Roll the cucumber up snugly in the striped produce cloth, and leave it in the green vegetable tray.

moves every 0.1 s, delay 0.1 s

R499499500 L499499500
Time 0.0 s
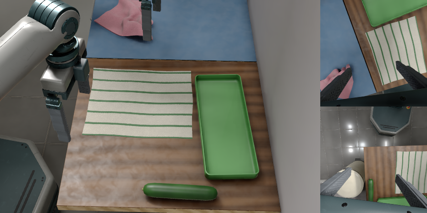C551 R452694400500600500520500598128e395641338 L493720508500600500481500402128e439665573

B504497503
B513491511
B525483521
R502502497 B536476530
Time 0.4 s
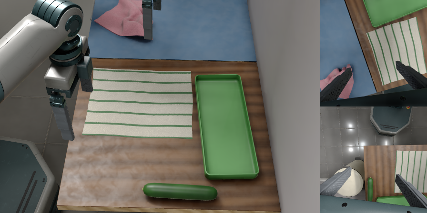C551 R455693401500600500517500598128e399641337 L494719510500600500483500402128e439665573

B543472535
B545472536
B541474533
B532479527
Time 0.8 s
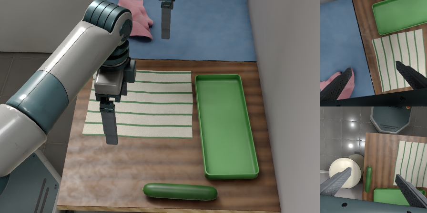C551 R478695399499600500508500600128e425641332 L506720512499600500492500400128e443665570

B520487517
hold
hold
hold
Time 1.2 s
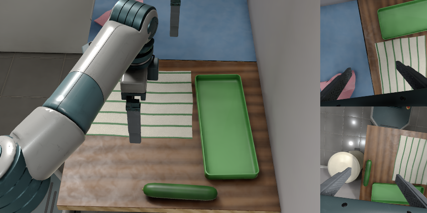C551 R486694400499600500504500600128e440641330 L509720514500600500496500400128e445665570

hold
hold
hold
hold
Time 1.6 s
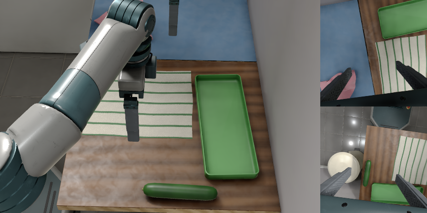C551 R486694401500600500504500600128e440641331 L509720514500600500496500400128e445665569

hold
hold
hold
hold
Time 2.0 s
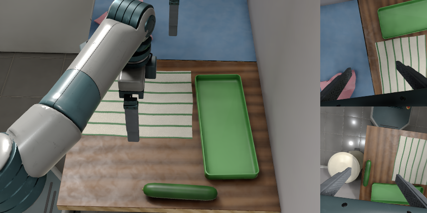C551 R485694401500600500504500600128e440641330 L509720514500600500496500400128e445665569

R503508498500500500497 L493501502500495500496
R508518497500500500486 L485504505500488500478
R516537494 L472509511500476500500
R525553492500501500489 L461513515500465500483
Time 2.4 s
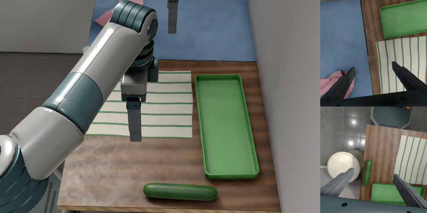C551 R487697400500600500504500600114e440642330 L507721515500600500503500400106e444665571

R531567489e515538500 L451517519500457500500
R535575488500501499488e515541501 L446518521500452500483
R536578487500501499500e515542503 L443519522500450500500
R536580487500501499489 L441519522500449501483
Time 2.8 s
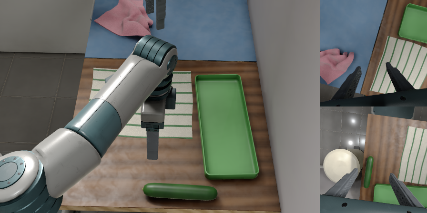C551 R497717397499600500505500600091e444652330 L493726521501600500546500411072e436668581

R536579487500501499500 L441520522499448501500e458509535
R535576488500501499496 L441520522499448501482e457510533
R529564490 L442520522499449501500e456510531
R523549492 L444518521500451501493e457510528
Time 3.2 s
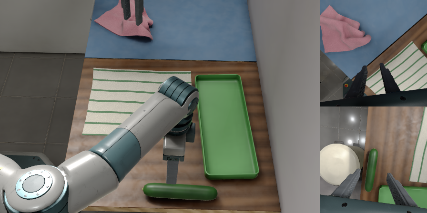C551 R508741394499600500506500600076e449666332 L475732528501600500586500449037e422671592

R514530495 L452516518500458501500
L463512514500467501500
L476507508500479500500
R500501499
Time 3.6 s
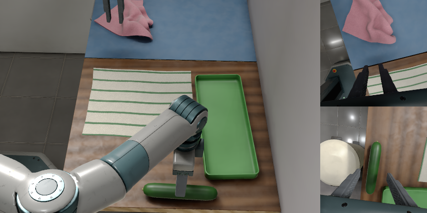C551 R513752392499600500506500600076e451673334 L461737533500600500600500491029e410673600

hold
hold
hold
R499499499
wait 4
R498498499 L499498499
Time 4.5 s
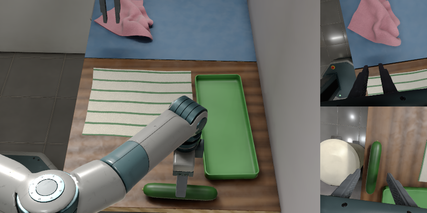C551 R513752392500600500506500600076e451673334 L459738534500600500600500497029e407674601

R498498498 L498497499
hold
hold
L499499499
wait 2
R499506500
R499514499
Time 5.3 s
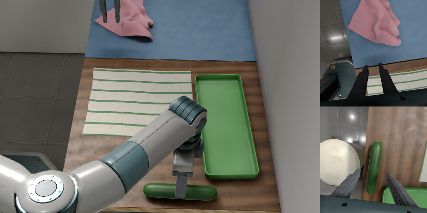C551 R513752392500600500506500600076e451673334 L459738534500600500600500497029e407674601

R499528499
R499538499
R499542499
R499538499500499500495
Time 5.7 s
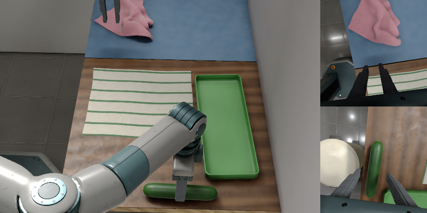C551 R513758392500600500506500600076e451677334 L459738534500600500600500497029e407674601

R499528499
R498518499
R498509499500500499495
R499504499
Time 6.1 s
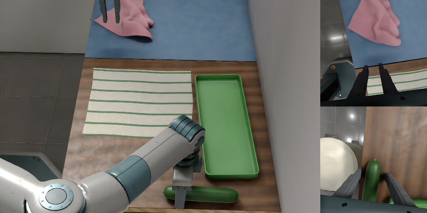C551 R513769392499600500505500600071e452683335 L459738534500600500600500497029e407674601

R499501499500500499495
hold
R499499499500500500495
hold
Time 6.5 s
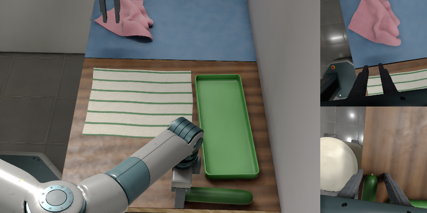C551 R512770392500600500505500600061e452683335 L459738534500600500600500497029e407674601

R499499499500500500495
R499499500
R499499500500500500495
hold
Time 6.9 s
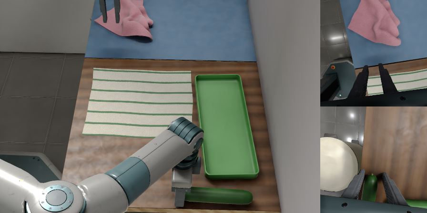C551 R512770392500600500505500600051e452683335 L459738534500600500600500497029e407674601

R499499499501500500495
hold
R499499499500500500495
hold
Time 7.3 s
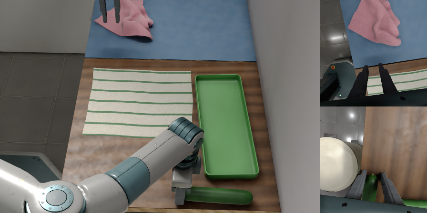C551 R513770392500600500505500600041e452683334 L459738534500600500600500497029e407674601

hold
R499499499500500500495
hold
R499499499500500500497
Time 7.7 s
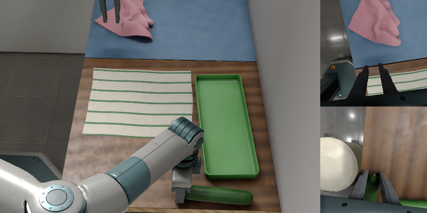C551 R512770392500600500505500600032e452683335 L459738534500600500600500497029e407674601

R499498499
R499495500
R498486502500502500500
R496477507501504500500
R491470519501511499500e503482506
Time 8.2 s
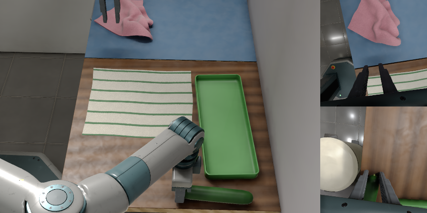C551 R512769392499600500506500600031e452683335 L459738534500600500600500497029e407674601

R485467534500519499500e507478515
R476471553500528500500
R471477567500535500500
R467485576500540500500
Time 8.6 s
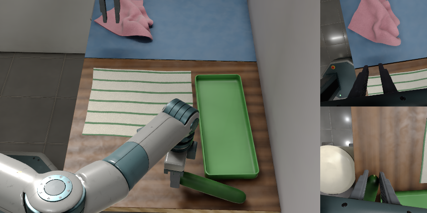C551 R509760400500600500522500598031e453677337 L459738534500600500600500497029e407674601

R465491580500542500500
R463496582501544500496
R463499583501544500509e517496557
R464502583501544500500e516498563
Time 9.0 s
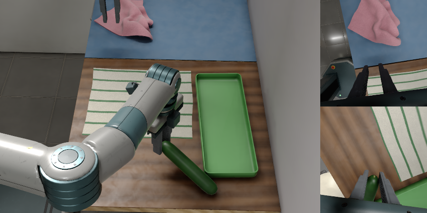C551 R499757424500600499561501579031e458674351 L459738534500600500600500497029e407674601

R464505582501544500490e514500567
R464509581501544500500e511504568
R464514579501543500503e508508570
R471514563501535500500
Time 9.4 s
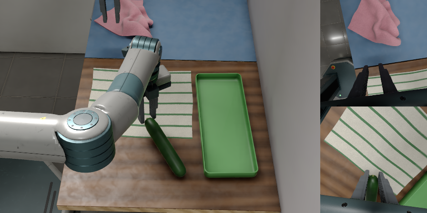C551 R488758450500600499591500543026e463673371 L459738534500600500600500497029e407674601

R481510539
hold
hold
hold
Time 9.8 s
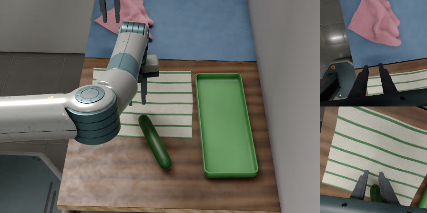C551 R481762466500600499599500514030e464675385 L459738534500600500600500497029e407674601

R499499500
hold
R500497498
R501491494500499500500
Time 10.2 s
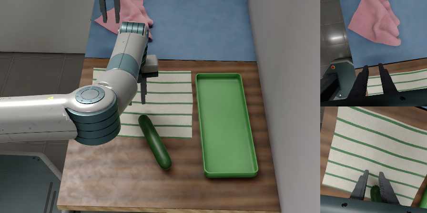C551 R481762466500600500599500513030e464675385 L459738534500600500600500497029e407674601

R505485485500496500517
R513479470500491500500
R520478453500486500528
R528480437500482500500
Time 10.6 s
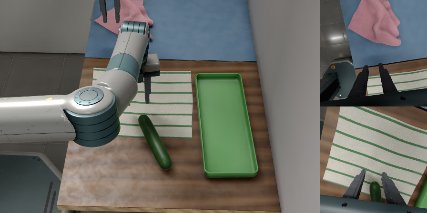C551 R482758463500600500599500517047e464673382 L459738534500600500600500497029e407674601

R531483431500481500511
R529487436500482500500
R522490449500485500500
R514494467
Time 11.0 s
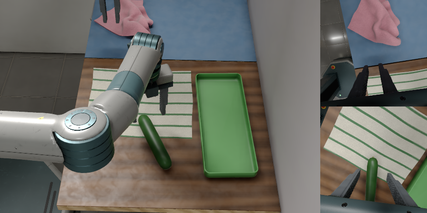C551 R492753444500600500594500535076e462671365 L459738534500600500600500497029e407674601

R507496482
hold
hold
hold
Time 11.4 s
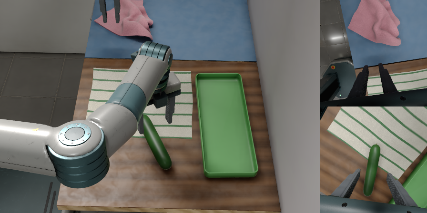C551 R495752436500600500590500543076e460671359 L459738534500600500600500497029e407674601

R499499499500499500500
hold
hold
hold
R498506497500501500500
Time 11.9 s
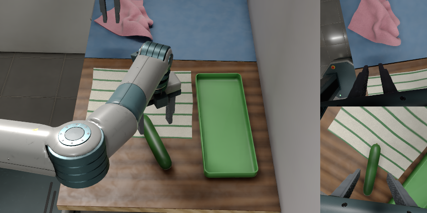C551 R495752436500600500590500544076e460670359 L459738534500600500600500497029e407674601

R498514495500502500500
R498526493500503500500
R498535492500504499500
R498539493e501520499
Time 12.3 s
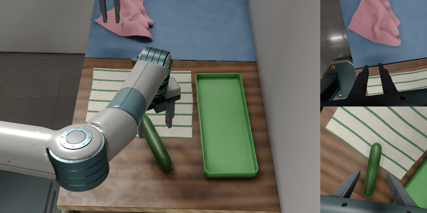C551 R495756435500600500591500542076e460673358 L459738534500600500600500497029e407674601

R498538494500502500493
R499530497
R499521498500501500496
R499512499
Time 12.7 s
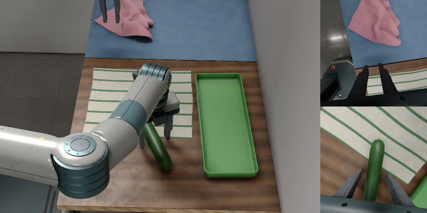C551 R495768433499600500592501540068e461678358 L459738534500600500600500497029e407674601

hold
hold
R499500499500500500493
hold
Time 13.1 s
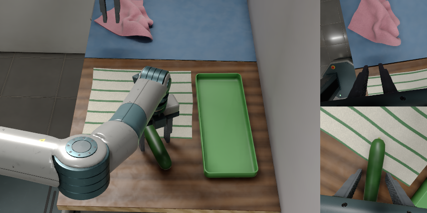C551 R495770433500600500592500539061e461680358 L459738534500600500600500497029e407674601

R499499499500500500493
hold
R499499500500500500493
hold
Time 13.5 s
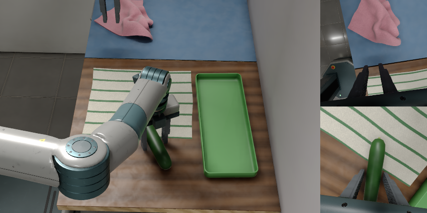C551 R495770433500600500592500539047e461680358 L459738534500600500600500497029e407674601

R499499499501500500495
R499499499
R499499499500500499493
hold
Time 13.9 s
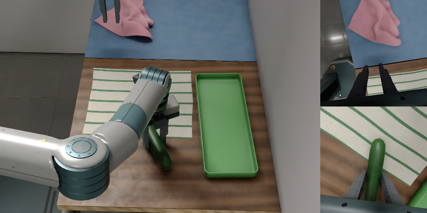C551 R495770433500600500592500539041e461680358 L459738534500600500600500497029e407674601

hold
R499499499500500500500
R499498499500500500493
R499496499500500500504
R499491499
R499483500
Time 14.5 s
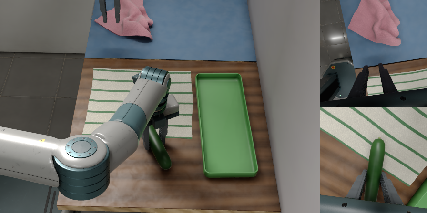C551 R495770433500600500592500539039e461680358 L459738534500600500600500497029e407674601

R499476500
R499475499
R499478499
R499486499
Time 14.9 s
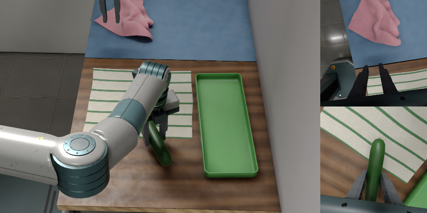C551 R495765433500600500592500539039e461677358 L459738534500600500600500497029e407674601

hold
hold
hold
hold
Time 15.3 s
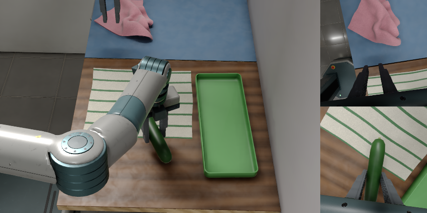C551 R495762433500600500592500539039e460675357 L459738534500600500600500497029e407674601

R496498506501502500500
R493498515501504500500
R486498530500509500500
R481498543500513500500
R476499555500516500500
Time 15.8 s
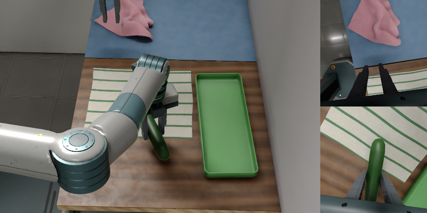C551 R493761437500600500593500536039e461675360 L459738534500600500600500497029e407674601

R474500561500517500500
R472503563500518500500
R472505563501519500500e505503558
R474507559501518499500
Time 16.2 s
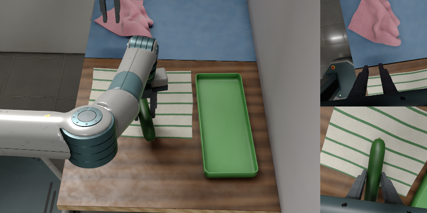C551 R486762455500600499598500519039e464676375 L459738534500600500600500497029e407674601

R477509553501516499500
R482513539501512500500
R488515526501508500500
R493514514
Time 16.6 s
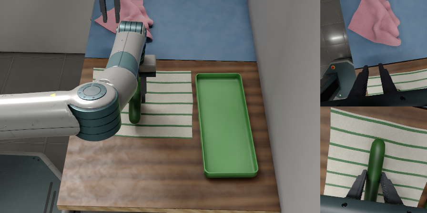C551 R479765472500600500600500500039e464677390 L459738534500600500600500497029e407673601

R496511506
R498507502
hold
R499500499
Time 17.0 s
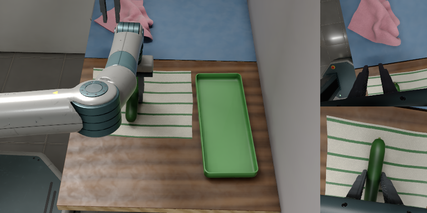C551 R477769475500600500600500497039e464680394 L459738534500600500600500497029e407673601

hold
hold
R499498499500500500506
hold
R499498499500500500519
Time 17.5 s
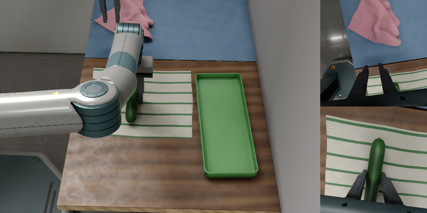C551 R477770475500600500600500497039e464681394 L459738534500600500600500497029e407673601

hold
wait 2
R499494499 L499500497
R499487499 L498503494
R496477495 L497510486
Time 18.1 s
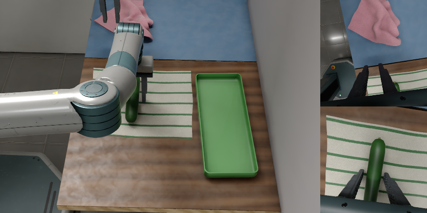C551 R477769475500600500600500497058e464680394 L459738534500600500600500497029e407673601

R491469489 L495520476499500500500
R480468477501500500493 L493531465
R468475462502500500500 L492539456498500500500
R456489450503500500493 L491544450
